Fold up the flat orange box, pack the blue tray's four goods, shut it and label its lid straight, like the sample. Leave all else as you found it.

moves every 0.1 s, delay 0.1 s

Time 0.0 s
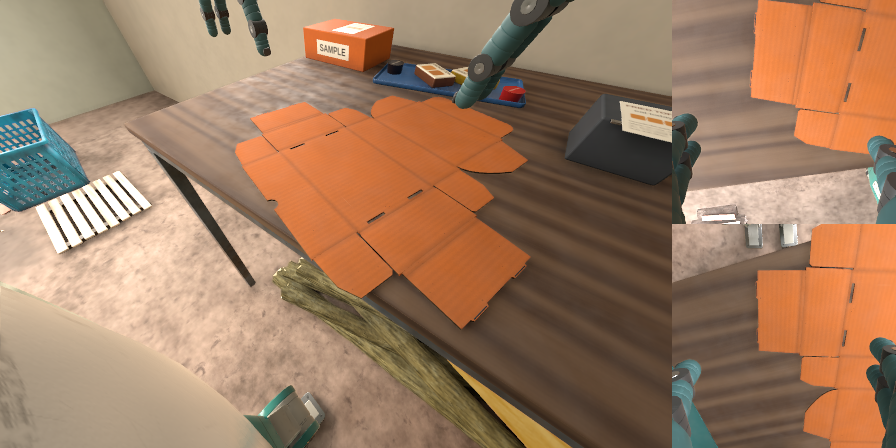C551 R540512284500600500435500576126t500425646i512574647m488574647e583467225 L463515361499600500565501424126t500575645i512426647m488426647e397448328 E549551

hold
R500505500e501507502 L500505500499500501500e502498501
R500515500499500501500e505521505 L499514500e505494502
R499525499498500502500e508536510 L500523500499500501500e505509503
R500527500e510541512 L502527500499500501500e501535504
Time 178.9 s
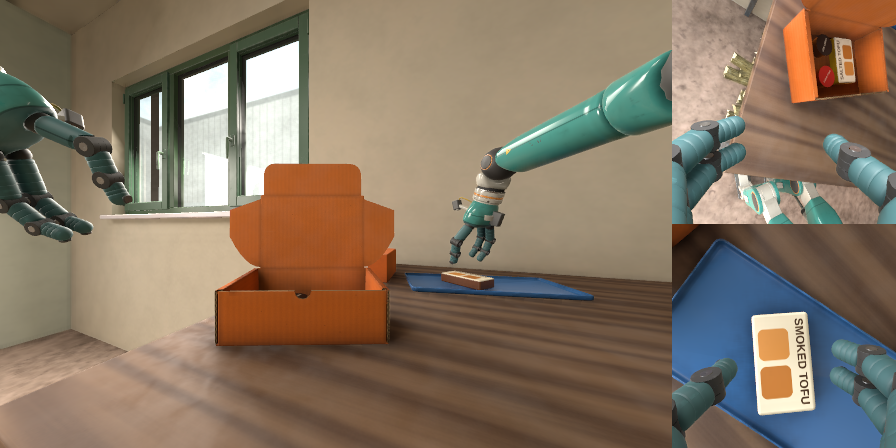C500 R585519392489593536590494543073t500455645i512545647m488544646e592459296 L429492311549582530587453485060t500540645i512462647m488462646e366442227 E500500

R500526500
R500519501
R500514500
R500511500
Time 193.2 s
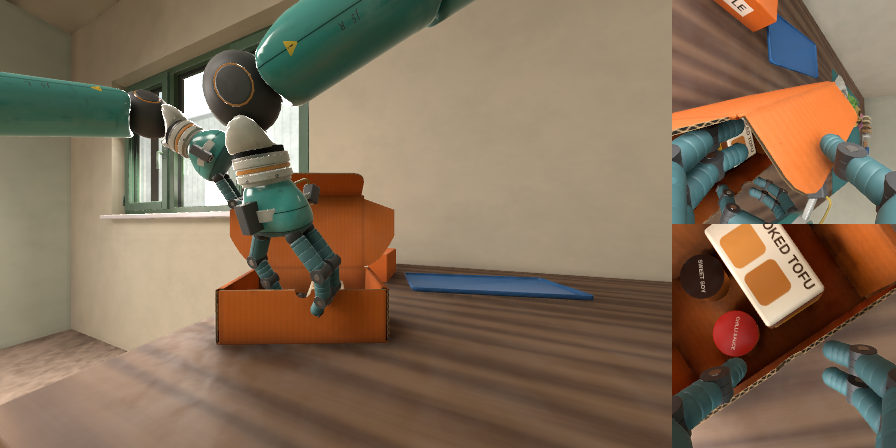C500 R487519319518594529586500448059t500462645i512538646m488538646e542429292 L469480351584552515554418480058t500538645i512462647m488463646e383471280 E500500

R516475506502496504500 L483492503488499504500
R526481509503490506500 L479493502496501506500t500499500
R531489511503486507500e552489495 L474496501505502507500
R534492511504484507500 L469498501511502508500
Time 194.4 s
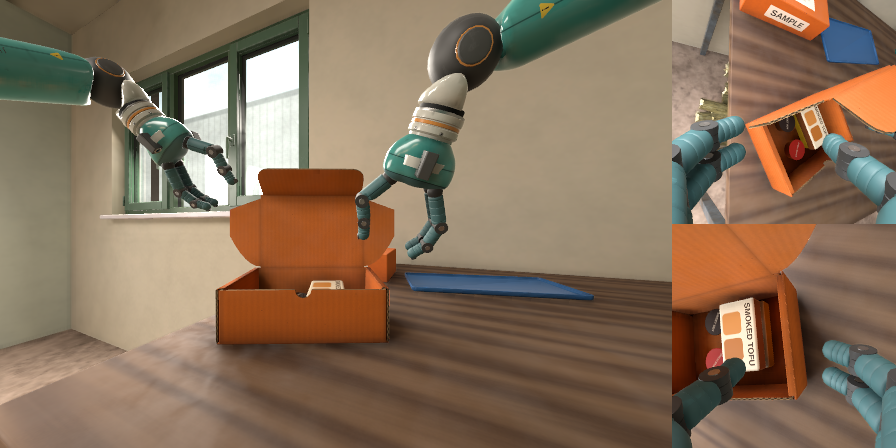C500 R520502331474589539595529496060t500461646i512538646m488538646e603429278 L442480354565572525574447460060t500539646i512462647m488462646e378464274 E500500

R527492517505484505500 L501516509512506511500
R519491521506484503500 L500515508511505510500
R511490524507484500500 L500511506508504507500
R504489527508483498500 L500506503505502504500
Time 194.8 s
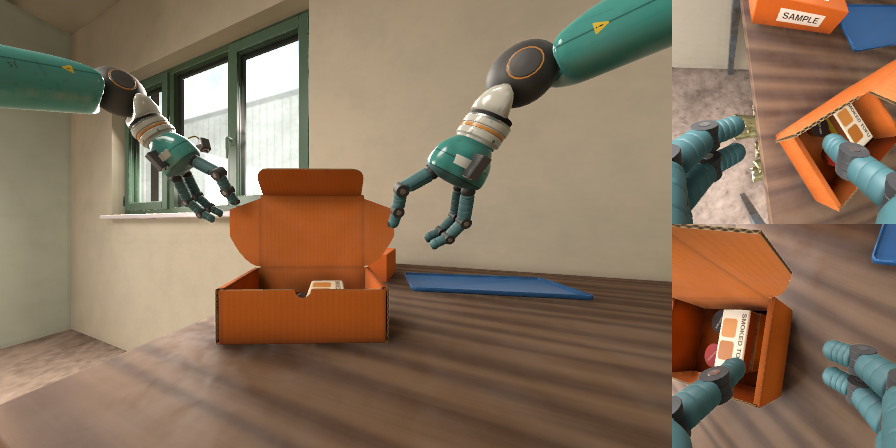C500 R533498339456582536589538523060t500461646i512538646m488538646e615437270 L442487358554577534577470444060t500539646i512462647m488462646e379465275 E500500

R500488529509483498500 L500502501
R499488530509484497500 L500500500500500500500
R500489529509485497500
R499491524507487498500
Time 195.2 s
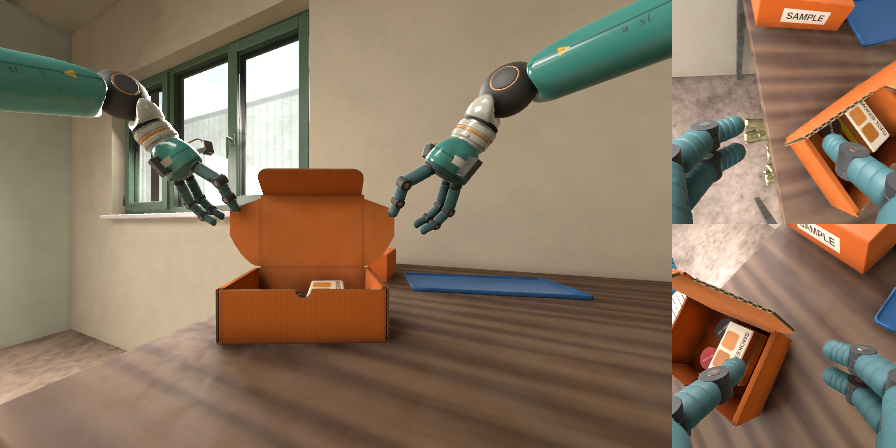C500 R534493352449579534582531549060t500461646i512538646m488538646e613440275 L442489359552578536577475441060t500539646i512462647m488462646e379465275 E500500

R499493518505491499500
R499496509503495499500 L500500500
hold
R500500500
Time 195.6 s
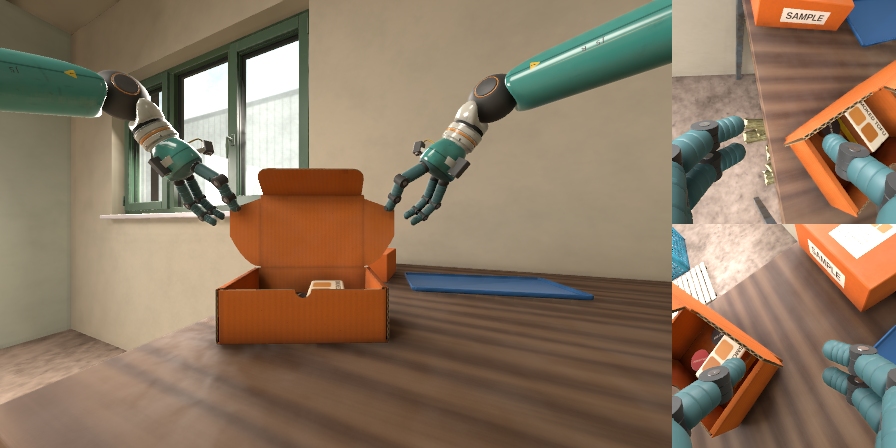C500 R534490359446577533574525562060t500461646i512538646m488538646e610443280 L442489359552578536577475441060t500539646i512462647m488462646e379465275 E500500

Re500496498
hold
hold
hold
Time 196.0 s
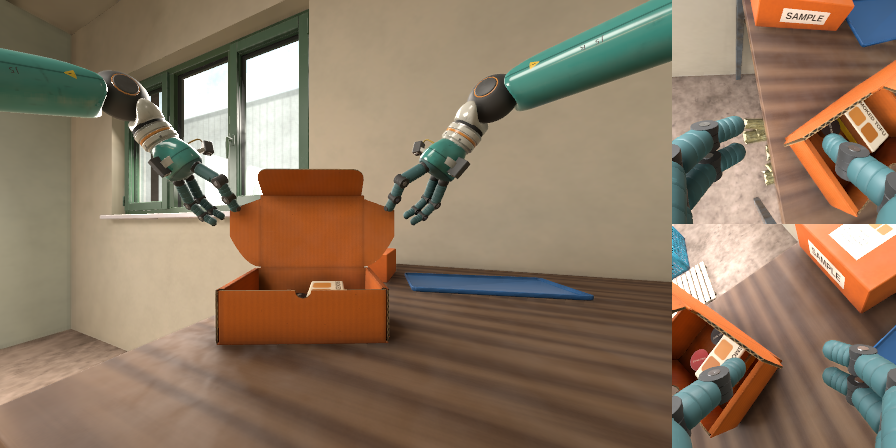C500 R534490360446577533574525562060t500461646i512538646m488538646e609442280 L442489359552577536577475441060t500539646i512462647m488462646e379465275 E500500

hold
R496503500 L504503500
R491506500 L509506500
R484511500 L516511501
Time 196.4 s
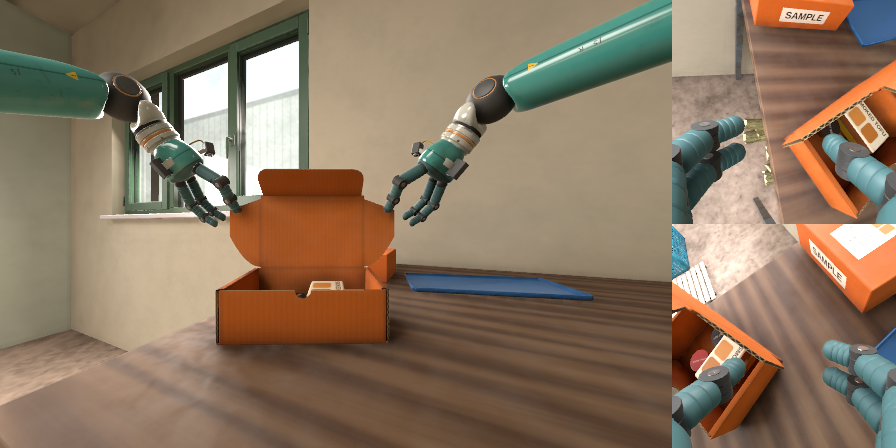C500 R533491359446577533574525562060t500461646i512538646m488538646e609442280 L443490359552578536577475441060t500539646i512462647m488462646e379466275 E500500

R478515500 L522514501
R476516500 L525516500
R477515500 L523515500e507504508
R482512500 L518512500e506502507
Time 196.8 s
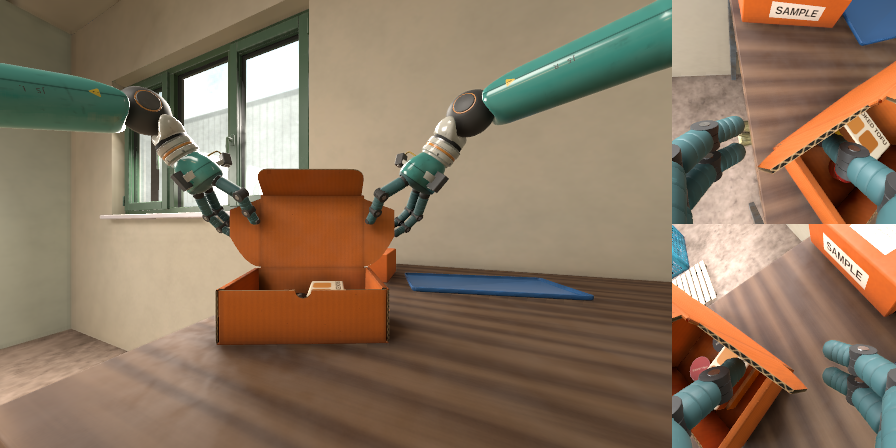C500 R524497359446578533574525562060t500461646i512538646m488538646e605443284 L452496359552578535577475441060t500539646i512462647m488462646e381468278 E500500

R487508500500501500500 L512508500
R493504499499505502500 L507504500499496498500
R497500499497509504500e498491498 L504501500497491496500
R499500499495512504500 L502500499495488496500
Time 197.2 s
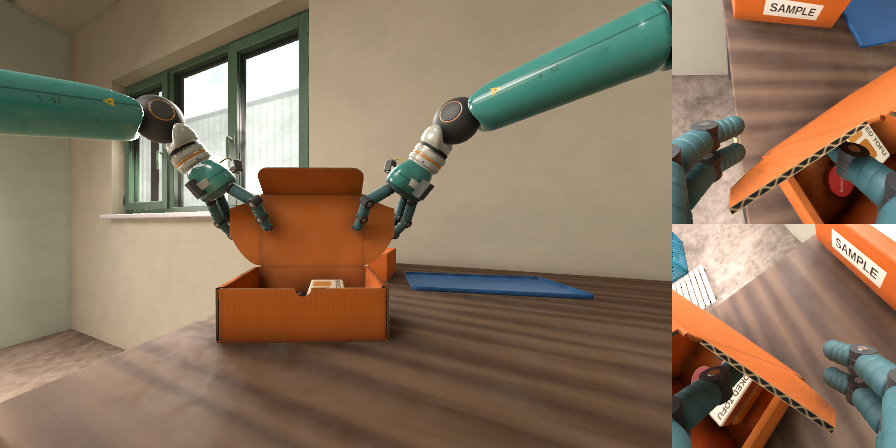C500 R519500359446577534577527558060t500461646i512538646m488538646e602443286 L457499360552577537579473445060t500539646i512462647m488462646e383469280 E500500

R498499499495512504500 L501500499495488496500
R498501499496512504500 L501501499495488496500
R498500499496512504500 L502500499496488496500
R499500497496513504500 L501498497497487495500
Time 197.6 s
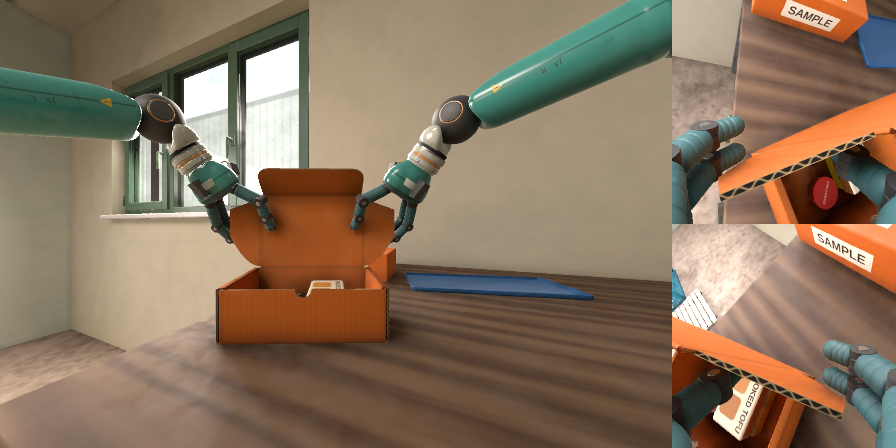C500 R518500359448576539584536541060t500461646i512538646m488538646e601440285 L458499359550577540586465462060t500539646i512462647m488462646e382468279 E500500

R500499495497513505500 L500498495497486494500
R501498494498514506500 L499499494497486494500
R502498494497514506500m500499500 L499498494498487494500
R501498493497513505500 L499498494498487495500
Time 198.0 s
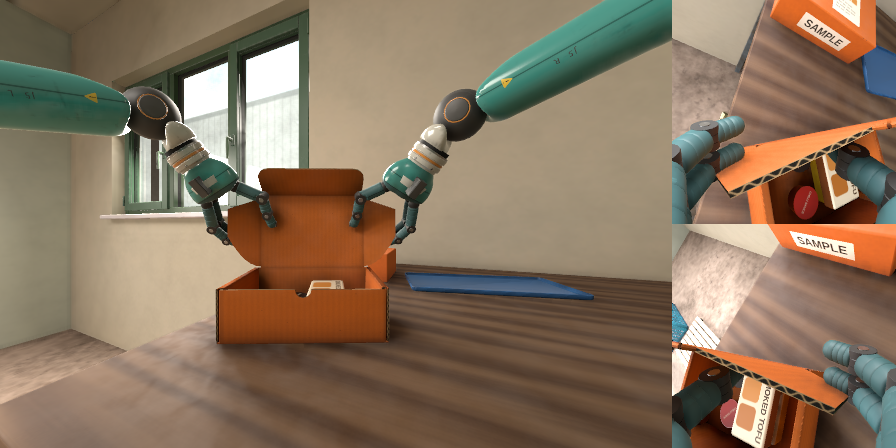C500 R518499357451574546587544522060t500461646i512538646m488539646e600435283 L458499357547575547588456481061t500539646i512462647m488461646e380467277 E500500

R500499493497513505500 L500499493497487495500m500501501
R500499493496513506500m500499500 L500499493496487494500
R500498494496512506500 L501499493496488494500
R499498494495511506500 L501498494495489494500m500501500
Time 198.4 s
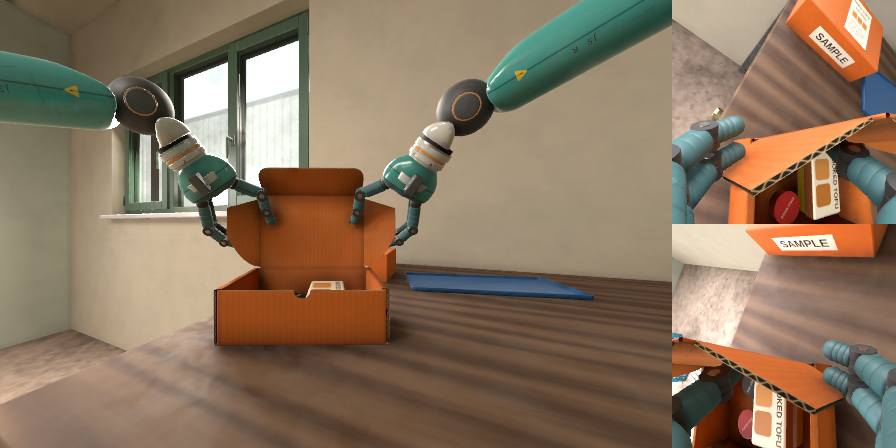C500 R518499355454573551586551504060t500461646i512538646m488538647e600431281 L458498355544573553586449500060t500539646i512462647m488462647e378466274 E500500

R499498494494511507500e499494497 L502498494494490493500m500501499
R498499494494510507500 L502499494494490493500
R497499493495508506500t500499500m500498500 L503499492495491494500
R492501486499502501500e501501500 L508501487499498499500
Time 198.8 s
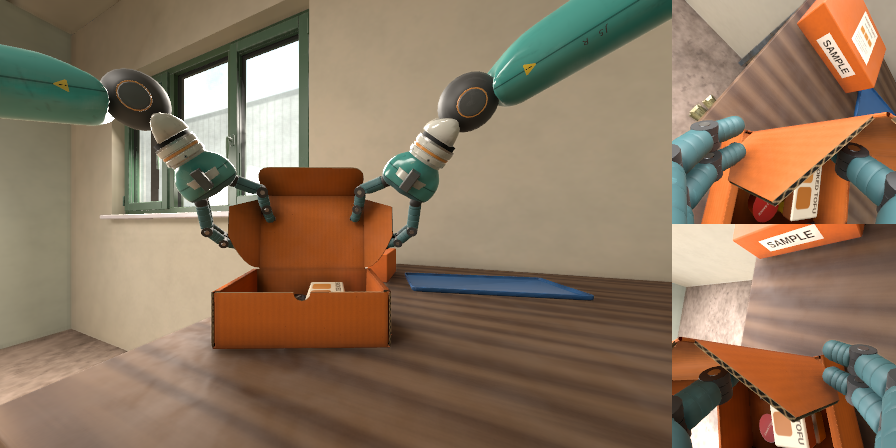C500 R518499352455572552580559488059t500461646i512538646m488538647e600429280 L459498352543573554580442516059t500539646i512462647m488462647e377466273 E500500

R486502481503495495500e499502502 L515502482503506504500t500501500
R481503482505492494500 L520503483504509506500
R479503487504492495500 L521502488504508505500
R481502493503494496500 L519501493504506504500m500504500
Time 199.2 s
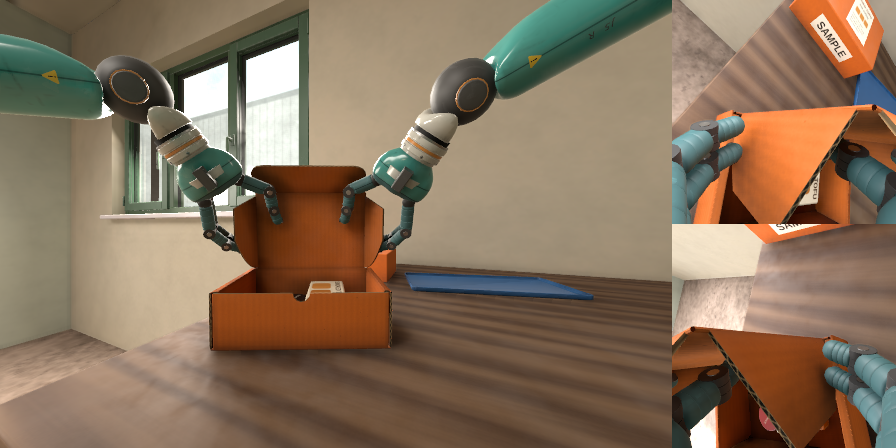C500 R512499345455573552583555495061t500461646i512538646m488540647e599429281 L465498346543573554583445508061t500539645i512462647m488460647e378466274 E500500

R485501496502496497500m500496500 L515501496503504503500
R493500498501498499500 Lm500505500
R501500500501499500500m500495500 L500500500500501500500m500506500
R512500502501498499500 L490500502500502501500i500502500e493495492
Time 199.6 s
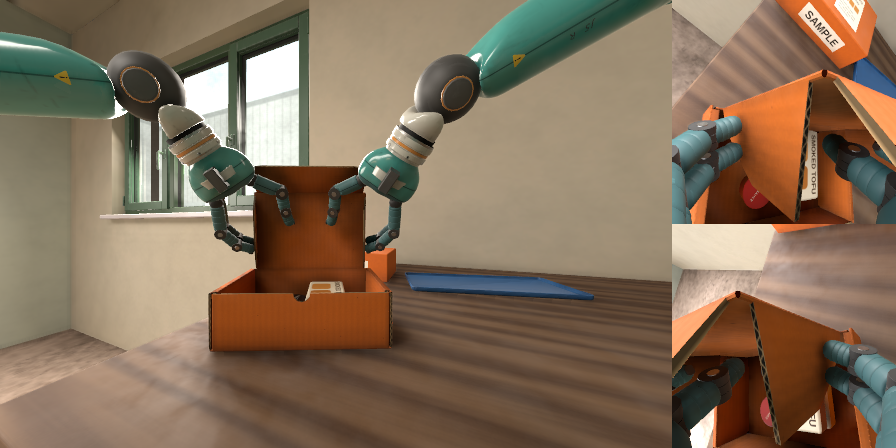C500 R507500344456573552586552501061t500460646i512538646m488540647e595428283 L469499345542573554586448503062t500539645i512460647m488460647e380467277 E500500

R521499505502497498500 L480500505502504502500i500502500m500506499e489493486
R523499510503495497500m500496499 L477499510503505503500
R521500513503494497500 L479500512503506503500
R517497506498495500500m500499500 L484496505499505500500m500501500
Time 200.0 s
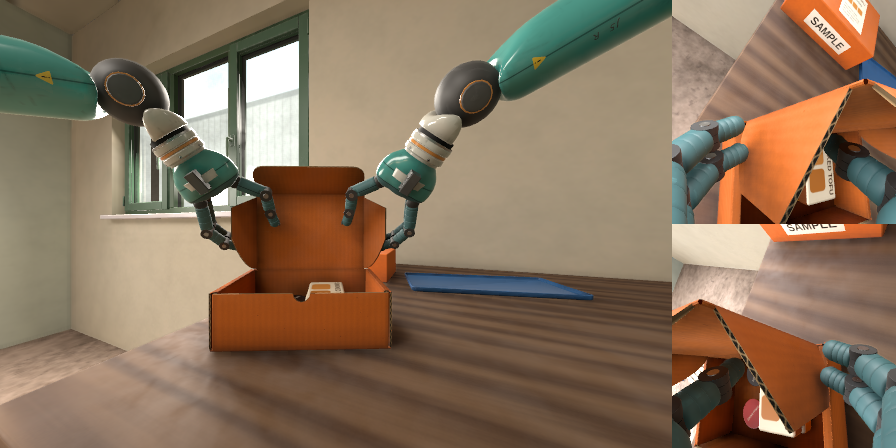C500 R515499347455573552587549508059t500460646i512538646m488536646e600429280 L461499348543573554587451496058t500539645i512462647m488465646e377465273 E500500

R514494496493496504500m500502500 L486494495493504496500m500497501
R514490489489495507500m500503500 L486491488489505493500
R517489487486494509500t500497500i500504500m500506500 L484489487486505490500t500504500i500497500m500494500
R515488490485494511500t500490500i500510500m500511500 L486487491486505489500t500510500i500490500m500488500
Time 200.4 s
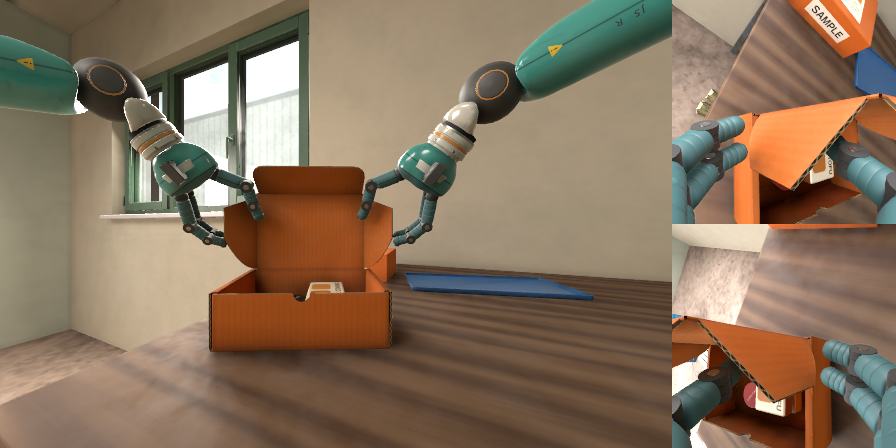C500 R521497346448574542584554508060t500460646i512538646m488537646e607432276 L456496345550574544584446495059t500539645i512462647m488464647e374463268 E500500

R511488495485495511500t500491500m500510500 L488488496486505489500
R508488500485495511500 L491488501485505488500m500493500
R507488503485495512500 L492488503485505487500
R506489504485496512500 L494489505486504488500
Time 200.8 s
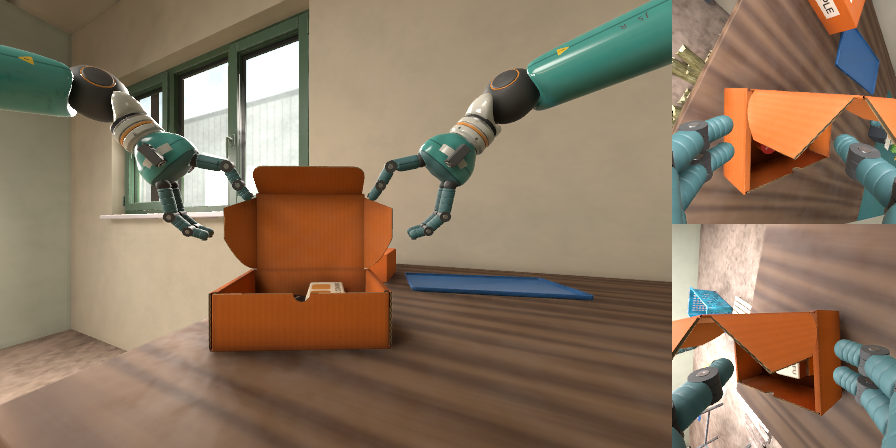C500 R526491343432571519572569499078t500451646i512547646m488547646e614441275 L450490343568570522572430503078t500548645i512453647m488453647e373464267 E500500

R505490504486496512500 L495491505486503488500
R503492505486497512500 L496492505486503488500
R502494506485498512500 L498494506485502488500
R500497507485498512500 L500497507485502488500
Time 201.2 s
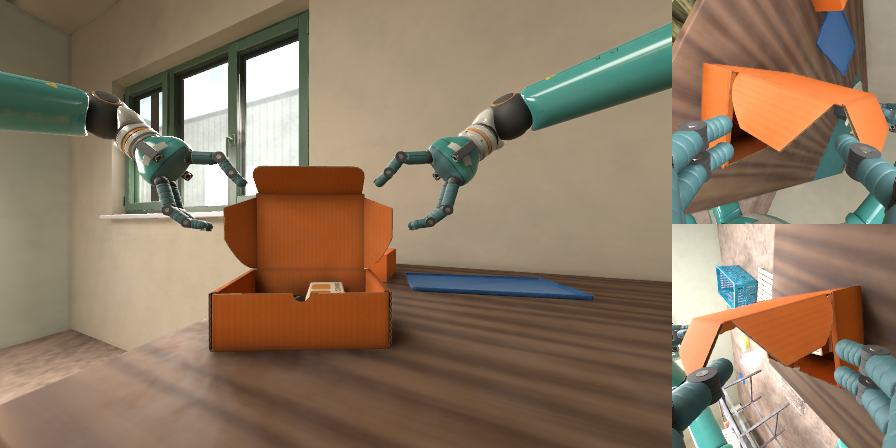C500 R528487344420559501559580486079t500451646i512547646m488548646e613447279 L448486344581559504558420516079t500549645i512452647m488452647e377468273 E500500

R499499508485499512500e489513514 L501499507486501488500
R498499507485499512500 L501500507486500488500
R497499507485499512500 L502499507486500488500
R497500506486499511500 L502500507486501489500
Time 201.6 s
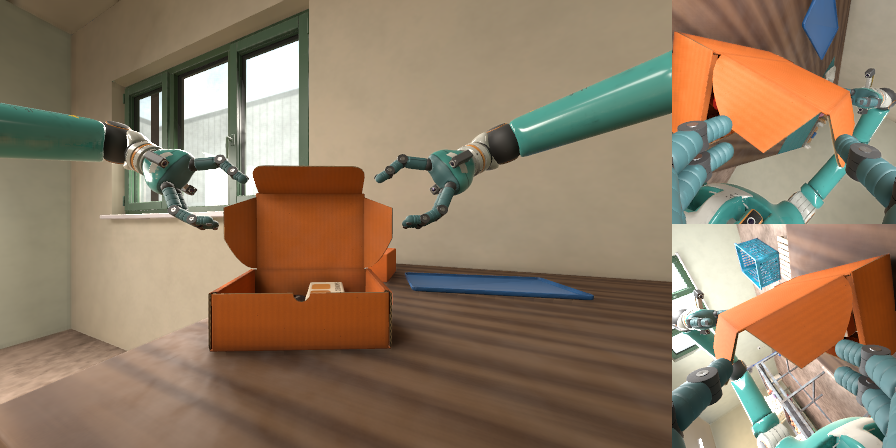C500 R527485347410543488544584469079t500451646i512547646m488548646e609453285 L449485347590543492543416533079t500549645i512452647m488452647e382473279 E500500

R498500506488500509500 L502500506488501490500
R499500504493500506500 L501500504493500494500
hold
L500499500
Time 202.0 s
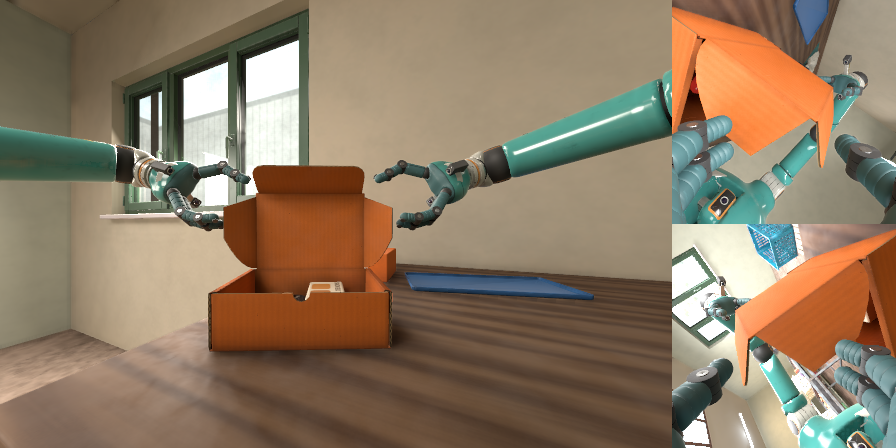C500 R527485349406530482535583457079t500451646i512547646m488548646e605459289 L450484349594530486533417545079t500549645i512452647m488452647e387478284 E500500

hold
hold
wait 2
R500501499
hold
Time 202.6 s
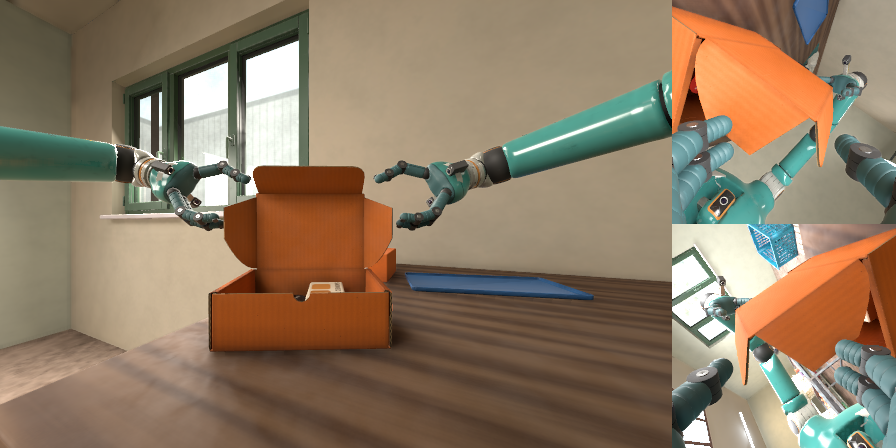C500 R527485349406530482535583457079t500451646i512547646m488548646e605460289 L450484349594530486533417545079t500549645i512452647m488452647e387478284 E500500

hold
hold
R497500497505500500500 L502500496506500500500
R493501494509500500500 L504500493511500500500
R489501494507500500500 L507499494508500500500
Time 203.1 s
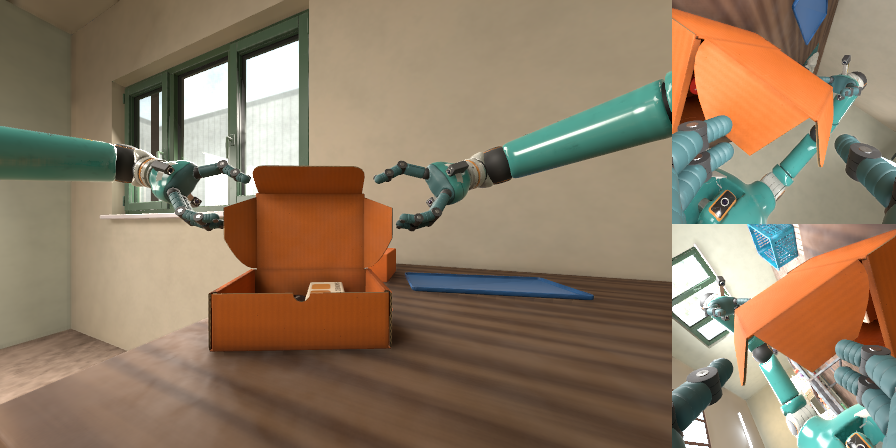C500 R526485348406530483535585459079t500451646i512547646m488548646e605459288 L450484348594531487533415542079t500549645i512452647m488452647e386478283 E500500

R488500498502500500500 L511499498502500500500
R489501500495500500500 L511501500495500500500
R491501500490500500500 L510502500489500500500
R492502500488500500500 L509502500487500500500
